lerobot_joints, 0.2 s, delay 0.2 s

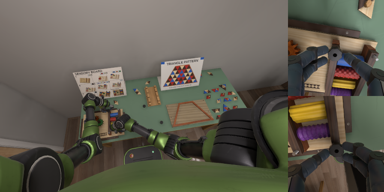R joints -51 3 79 29 -51 132, 328 154 95, 0 0 -100, -4 -100 0, 22, tips 0 -20 144, 12 19 146, -12 19 146. L joints 12 12 68 39 -87 78, 521 241 96, 0 1 -100, 7 -100 -1, 28, tips 0 23 145, 12 -22 146, -12 -23 147. Torso joints 837. Base. Camera 99 -9 1025, 48 -8 -88, -16 -99 0
{"right_j1.pos": -51.4, "right_j2.pos": 2.8, "right_j3.pos": 78.8, "right_j4.pos": 28.9, "right_j5.pos": -51.5, "right_j6.pos": 131.6, "right_grip.pos": 18, "right_thumb_x.pos": 0.0, "right_thumb_y.pos": -20.4, "right_thumb_z.pos": 144.3, "right_index_x.pos": 11.5, "right_index_y.pos": 19.3, "right_index_z.pos": 145.9, "right_middle_x.pos": -11.5, "right_middle_y.pos": 18.8, "right_middle_z.pos": 145.7, "left_j1.pos": 11.6, "left_j2.pos": 11.6, "left_j3.pos": 68.1, "left_j4.pos": 39.3, "left_j5.pos": -86.7, "left_j6.pos": 77.9, "left_grip.pos": 22, "left_thumb_x.pos": 0.0, "left_thumb_y.pos": 23.2, "left_thumb_z.pos": 145.5, "left_index_x.pos": 11.5, "left_index_y.pos": -21.8, "left_index_z.pos": 146.2, "left_middle_x.pos": -11.5, "left_middle_y.pos": -22.6, "left_middle_z.pos": 146.6, "t1.pos": 836.8, "forward.pos": 0.0, "left.pos": 0.0, "turn_left.pos": 0.0}

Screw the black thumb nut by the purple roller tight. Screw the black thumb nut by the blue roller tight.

{"right_j1.pos": -47.7, "right_j2.pos": 14.1, "right_j3.pos": 64.8, "right_j4.pos": 39.2, "right_j5.pos": -88.4, "right_j6.pos": 74.5, "right_grip.pos": 22, "right_thumb_x.pos": 0.0, "right_thumb_y.pos": -23.4, "right_thumb_z.pos": 145.4, "right_index_x.pos": 11.5, "right_index_y.pos": 21.6, "right_index_z.pos": 145.8, "right_middle_x.pos": -11.5, "right_middle_y.pos": 21.9, "right_middle_z.pos": 146.7, "left_j1.pos": 11.9, "left_j2.pos": 11.3, "left_j3.pos": 66.2, "left_j4.pos": 40.6, "left_j5.pos": -81.2, "left_j6.pos": 80.7, "left_grip.pos": 15, "left_thumb_x.pos": 0.0, "left_thumb_y.pos": 18.2, "left_thumb_z.pos": 145.5, "left_index_x.pos": 11.5, "left_index_y.pos": -17.8, "left_index_z.pos": 146.1, "left_middle_x.pos": -11.5, "left_middle_y.pos": -17.6, "left_middle_z.pos": 146.6, "t1.pos": 836.8, "forward.pos": -0.2, "left.pos": 0.1, "turn_left.pos": 0.0}
